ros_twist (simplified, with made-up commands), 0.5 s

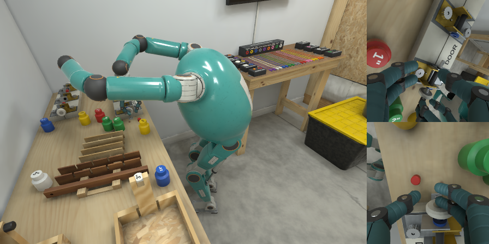R 386 127 925, -2 2 -100, 87 49 0, 20, tips 0 -19 146, 12 18 146, -12 18 147. L 541 84 1001, -29 -40 -87, -50 -71 49, 28, tips 0 23 145, 12 -22 146, -12 -23 147. Base. Camera -39 946 1443, 15 -80 -57, -99 -13 -7

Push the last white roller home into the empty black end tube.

right_twist: {linear: {x: 0.008, y: -0.014, z: 0.000}, angular: {x: 0.00, y: 0.00, z: 0.00}}
right_gripper: {position: 0.020}
right_thumb: {thumb_x: 0.000, thumb_y: 0.000, thumb_z: 0.000}
right_index: {index_x: 0.000, index_y: 0.000, index_z: 0.000}
right_middle: {middle_x: 0.000, middle_y: -0.002, middle_z: -0.002}
left_twist: {linear: {x: 0.000, y: 0.000, z: 0.000}, angular: {x: 0.00, y: 0.00, z: 0.00}}
left_gripper: {position: 0.029}
left_thumb: {thumb_x: 0.000, thumb_y: 0.000, thumb_z: 0.000}
left_index: {index_x: 0.000, index_y: 0.000, index_z: 0.000}
left_middle: {middle_x: 0.000, middle_y: 0.000, middle_z: 0.000}
cmd_vel: {linear: {x: 0.000, y: 0.000}, angular: {z: 0.000}}
